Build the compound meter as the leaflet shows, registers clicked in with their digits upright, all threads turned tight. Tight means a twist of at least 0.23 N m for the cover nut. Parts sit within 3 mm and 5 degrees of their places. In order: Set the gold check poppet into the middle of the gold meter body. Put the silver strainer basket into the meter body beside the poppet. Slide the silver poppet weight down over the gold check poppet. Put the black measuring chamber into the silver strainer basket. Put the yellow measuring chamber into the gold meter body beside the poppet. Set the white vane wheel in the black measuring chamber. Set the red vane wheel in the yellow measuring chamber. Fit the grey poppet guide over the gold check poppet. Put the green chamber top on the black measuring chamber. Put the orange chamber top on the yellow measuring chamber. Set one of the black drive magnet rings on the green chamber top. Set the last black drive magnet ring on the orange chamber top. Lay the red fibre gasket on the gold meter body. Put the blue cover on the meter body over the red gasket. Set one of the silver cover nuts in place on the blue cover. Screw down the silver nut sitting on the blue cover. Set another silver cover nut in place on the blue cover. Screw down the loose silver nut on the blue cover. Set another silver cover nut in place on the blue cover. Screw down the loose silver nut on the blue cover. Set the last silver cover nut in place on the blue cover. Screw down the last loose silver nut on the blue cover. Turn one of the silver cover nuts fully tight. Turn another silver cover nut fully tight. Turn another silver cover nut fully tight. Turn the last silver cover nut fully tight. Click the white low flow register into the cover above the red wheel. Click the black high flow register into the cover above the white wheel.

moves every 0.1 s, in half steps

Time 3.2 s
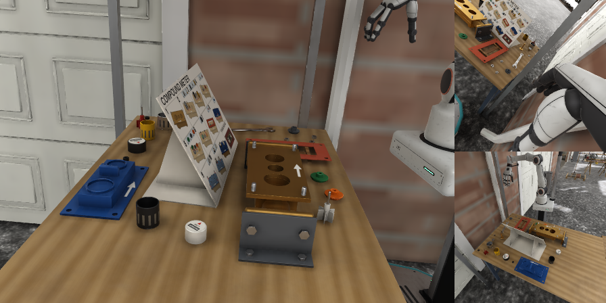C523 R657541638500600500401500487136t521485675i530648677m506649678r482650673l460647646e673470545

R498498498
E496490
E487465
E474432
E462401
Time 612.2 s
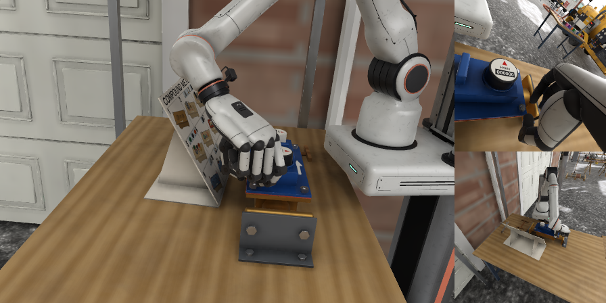C523 R517598435503600497581495442013t524542654i525591656m509561605r486557594l470556584e564476484

hold
hold
R502500506
R506500508
R508500510
R508498512
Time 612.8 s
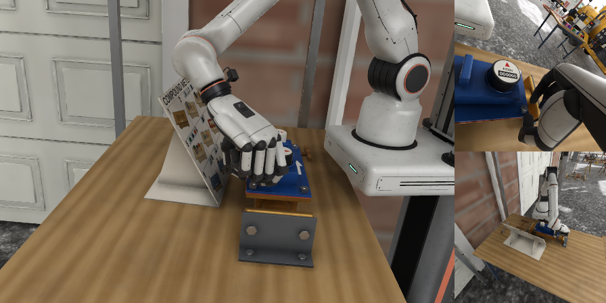C523 R518598437503600497581495442013t524542654i525591656m509561605r486557594l470556584e564475484

R508498512
R508500510
R506504508
R502508504
R500510502
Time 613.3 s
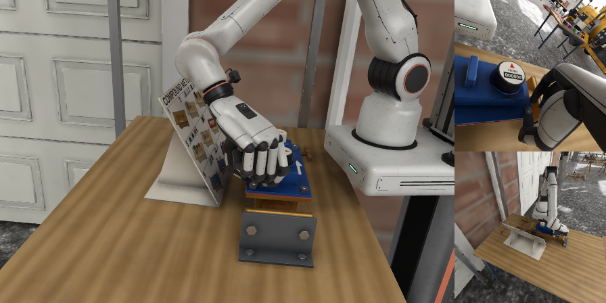C523 R519600438503600497581495442013t524542654i525591656m509561605r486557594l470556584e565475485

R502508502
R502508502
R502508502500500500500
R502508502
R502508502
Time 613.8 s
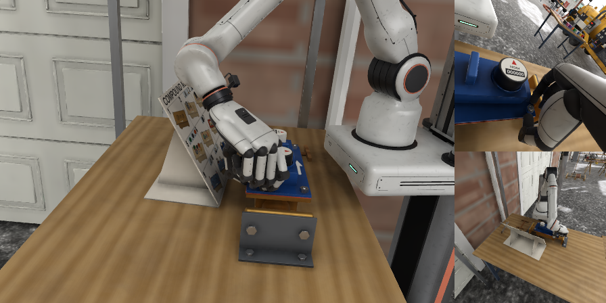C523 R519602438504600497581495442013t524542654i525591656m509561605r486557594l470556584e563476484

R502498502t501501501
hold
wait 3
Rt500499500
hold
R500496502498500496500
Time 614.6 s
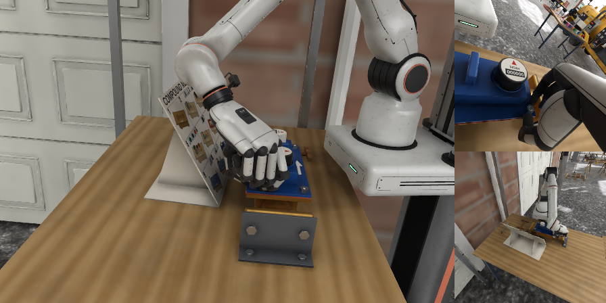C523 R519602438504600497581495442013t524542654i525591656m509561605r486557594l470556584e563476484

R500494502498500494500
R500496502498500496500
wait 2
Rt500501500
Rt500505500i500495500
hold
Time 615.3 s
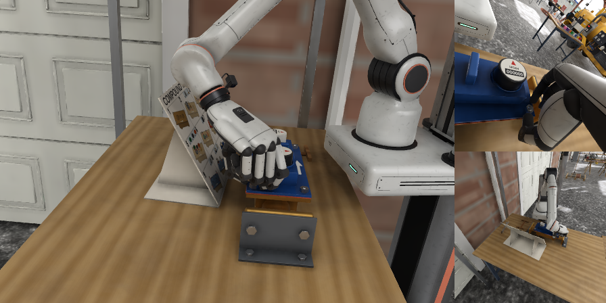C523 R519601438506600496581492442011t524543654i525590656m509561605r486557594l470556584e562477484

Ri501495500
Rt500502500i501495500
Rt500502500i501495500
Rt500502500i500495500
Rt500503500i499500500
Rt500504500
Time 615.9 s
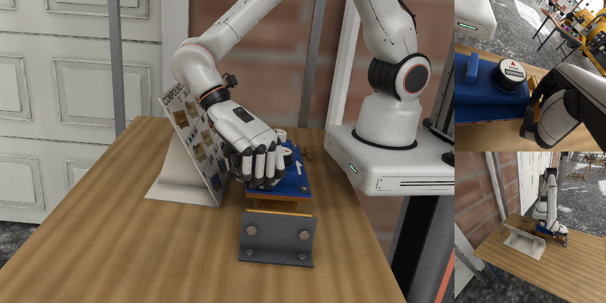C523 R519601438506600496581492442002t524549655i525584657m509562605r486557594l470556584e562477484

Rt500504500i500501499
Rt500502499i501495498r500500499
Rm500500498r500500498l500500499
Rm500500497r500500497
Rt501502498i501495498l501500498
Rt501504498i501494498m500500498r500501497l501500498
Rm500500498
Rt501505498i501493497
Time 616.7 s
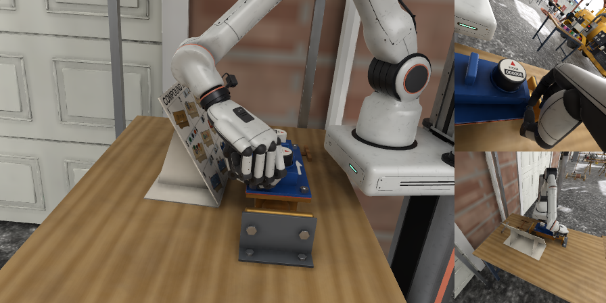C523 R519601438506600496581492442001t524550654i526583657m509562601r486558590l470556581e562477484

Rr500500499l500500499
R500500504500502500500t501506498i501492497m500500499r500500499
Rt501507497i501492496
hold
R500500504500502500500t502508496i502491495m500500499r500501499l501500499
hold
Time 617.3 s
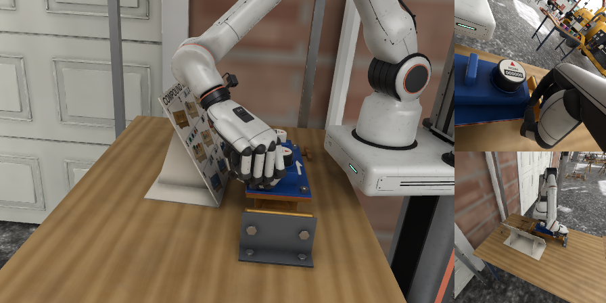C523 R519601438507600496580492441000t524551654i526583657m509562600r486558589l470556580e562477484

Rt502509496i502489495m500500498r500501499
R500500504500502502500
hold
R500500504500502500500t502511496i502488494r499500499l500501499
hold
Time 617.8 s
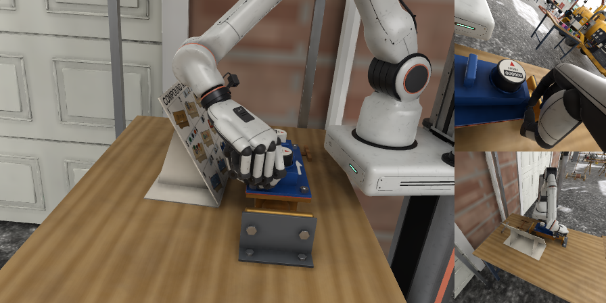C523 R519601438506600496580492440000t524551654i525583657m510562598r486558588l470556579e562477485

R500500504500502500500t502512495i503486493r500500498
hold
R500500504500502500500t502513494i503485492m500500499l501500499
hold
R502500504500502500500t502514493i502484491
hold
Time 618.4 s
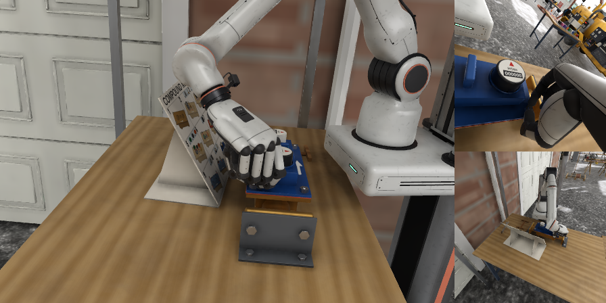C523 R519601438506600496579492439000t524551654i526583657m510562597r486558586l470557578e563476485

R502500504498502500500t503515492i503483490m500501499r499501499l500500499
hold
R500500502500504500500t503516492i504482490m500500499
hold
Rt503517491i504481489m500500499r500500499
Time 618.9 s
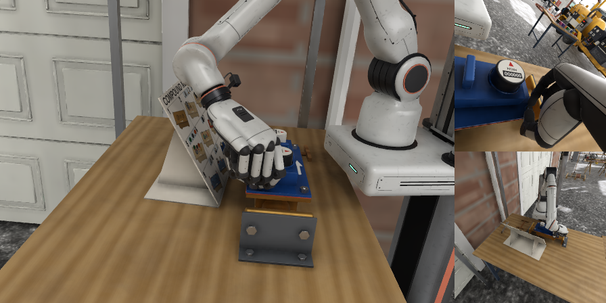C523 R519601438506600495578492438000t525551654i527583657m510562596r486559585l469557577e563476485

hold
R504500506500502500500t502518491i501480488l501501499
Rt502519490m500500499
hold
R498502500500502502500t506521489i504479487r500501499
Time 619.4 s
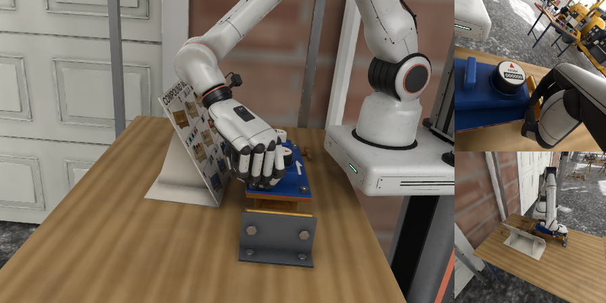C523 R520601438506600495577492437001t522551655i525582657m510563595r486559584l470558576e563476486

hold
R498502502500502500500t505522488i503478486m500500499l500500499
hold
R502502506500502500500i500477486r500500499
Rt505523487m500500499
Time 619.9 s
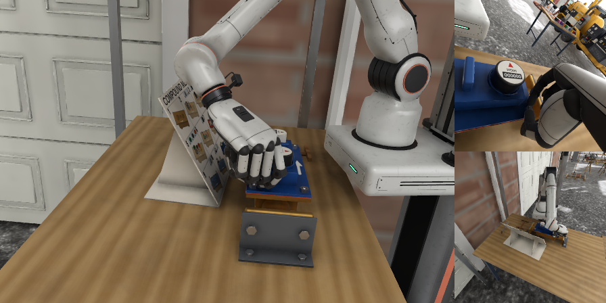C523 R519601438506600496576492436000t523551655i528582657m510562594r486560583l469558576e563476486

R500502502498502500500
Rt508524486i505476484r500501499l501500499
R498502500500504500500
Rt508525486i506475484m499501499
Rt508526485i506474483r499500499
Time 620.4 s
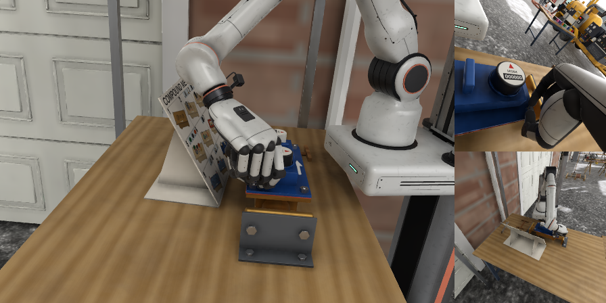C523 R520601438506600495575492434001t522551654i525583657m509563592r486560582l470558575e563475486

hold
Rt509527484m500500499l500501499
R498502500500504500500t509528484i506473482
hold
Rt509529483i506472481r500501499
R498502500498504502500
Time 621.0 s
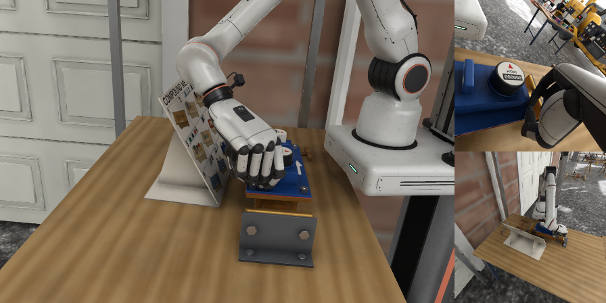C523 R519601438506600495574492433001t522551655i526583657m509563591r485560581l469559574e564475486

R498502500498510502500
R498502502500518500500t509530482i506471480m500500499r500500499
R498502502500524500500
R498502502500526500500t509531481i506470479l500500499
R498502502500526500500
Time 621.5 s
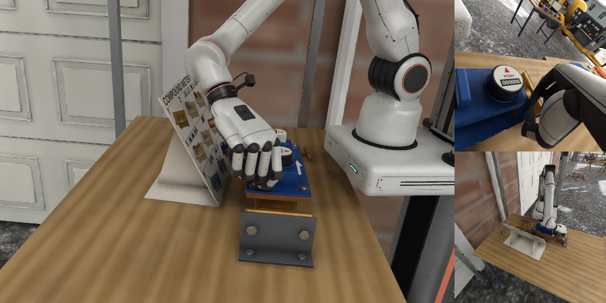C523 R519601438505600494563492423001t522551655i526583657m509563590r486560581l469559573e566473488

R496502502500528500500t510532480i507469478m500501499r500501499
R498502502500528502500
R498502502500528502500
R496502502498522500500
hold
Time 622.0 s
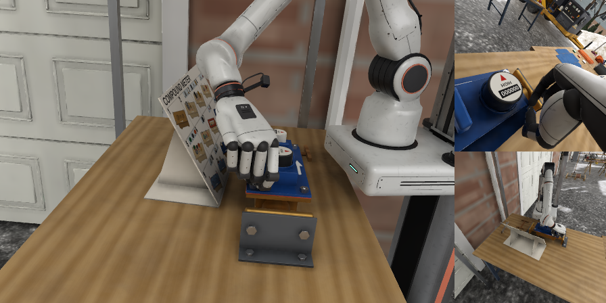C523 R519601439504600493544492411001t521551655i526583657m509564590r486561580l469559573e571470491

hold
R496500500t509524487i505477486
Rt503507497i501492497
R494498500t500499500i500501500
Rt500498500
Rt499497500i500502500
R502496502t500496500i500503500
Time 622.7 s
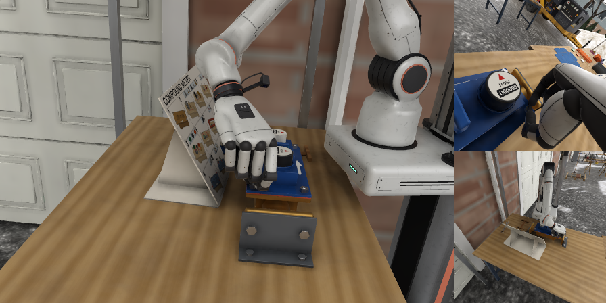C523 R519601438504600493543492410004t521549655i525584658m509564590r486561580l469559573e571470491

R502492502t501494500i500507500m500499503r500499502l500499502
R500486500502500502500t502494500i499507499m500499508r500497505
R490482494504500502500t502496500m500499508r500495506l501498507
R484480488506500504500t502498500i499501499m500500509r500498508l501499505
R488488492m500499507r500499506l501499503
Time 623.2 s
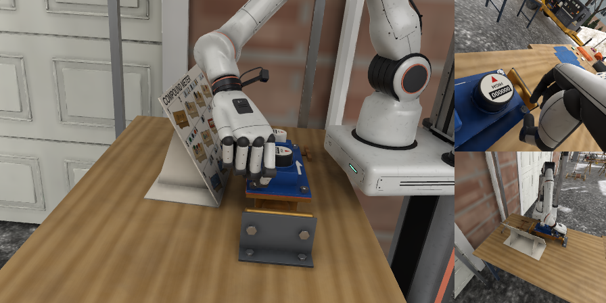C523 R516597437502600496543495410014t523542655i524592657m509563598r486557587l469557578e572469491

Rt501500500m500498506r500501505l501498504
Rt501500500m500499504r500500503l501498504
Rr500500503
R500494502500500500500r500500502l501500502
R500474502502500500500l501501502
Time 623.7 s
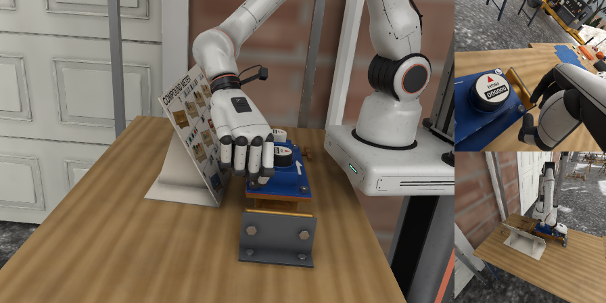C523 R516597437502600496543496410013t524542654i524592657m509561605r486557593l470555583e573469491

R502448502504500502500r500500501
R504422504506500504500
R502404508
R502396516502498500500
R502398528
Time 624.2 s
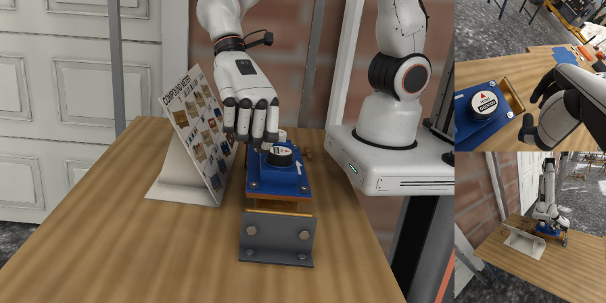C523 R516576439499600499544500410013t524542654i524592657m509561605r486557594l470556585e585464494

R503410546502498498500
R503428562502498498500
R503454570
R503484570
R503508552502498496500
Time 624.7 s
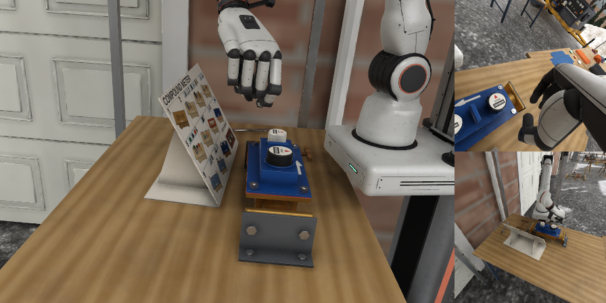C523 R516559454499600499545500411013t524542654i524592657m509561605r486557594l470556585e594461500

R502518532
R502514514
R502506506
hold
hold
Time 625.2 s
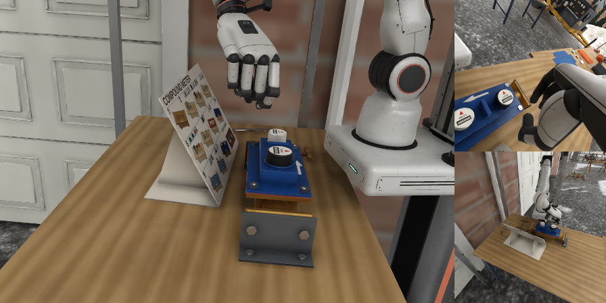C523 R517562458500600500546500411013t524542654i524592657m509561605r486557594l470556585e592461500

hold
hold
hold
hold
hold
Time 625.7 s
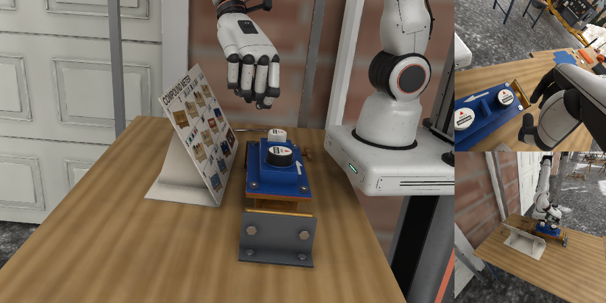C523 R517562458500600500546500411013t524542654i524592657m509561605r486557594l470556585e592462500

done
